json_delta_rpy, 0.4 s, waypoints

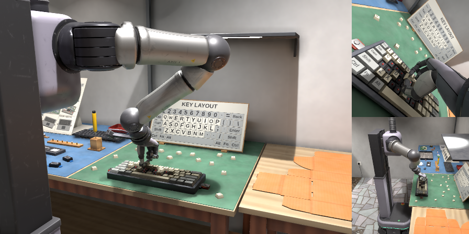R 340 -117 40, 0 0 -100, 100 -2 0, 6, tips 15 25 90, 16 51 92, 6 37 56, -8 35 50. Base. Camera -497 -587 421, 89 39 -22, 40 -92 -1

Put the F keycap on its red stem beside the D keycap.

{"arm": {"position": {"x": -5.0, "y": 6.5, "z": -6.0}, "rotation": {"roll": 0.2, "pitch": 0.2, "yaw": 1.1}, "grip": 0.00, "thumb": {"thumb_x": 0.3, "thumb_y": 3.5, "thumb_z": -1.0}, "index": {"index_x": 0.4, "index_y": -2.9, "index_z": -1.2}, "middle": {"middle_x": 0.0, "middle_y": 0.0, "middle_z": 0.5}, "ring": {"ring_x": 0.0, "ring_y": 0.0, "ring_z": -0.1}}, "base": {"forward": 0.0, "left": 0.8, "turn_left": 0.0}}
